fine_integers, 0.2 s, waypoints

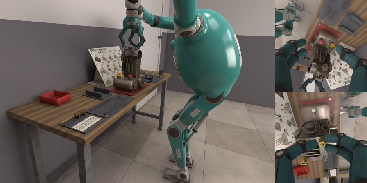R 414 74 976, 0 0 -100, -100 8 0, 12, tips 0 -15 130, 12 13 130, -12 14 131. L 327 326 1003, 11 -24 -97, 91 42 0, 63, tips 0 41 145, 12 -39 147, -12 -39 147. Base. Camera -89 1158 1063, 38 -86 -33, -91 -42 4
41382,7445,97571,21237,-23108,-24,1158,0,-1497,12960,1152,1331,13035,-1151,1409,13124,32681,32571,100253,15672,24529,-2050,6279,0,4062,14547,1152,-3943,14666,-1151,-3911,14659,0,0,0

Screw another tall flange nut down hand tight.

41382,7445,97571,20159,-24092,94,214,0,-1100,12966,1151,685,13042,-1152,1240,13035,32615,32626,100256,15672,24482,-2046,6387,0,4072,14548,1151,-4004,14668,-1152,-3931,14660,12,3,0
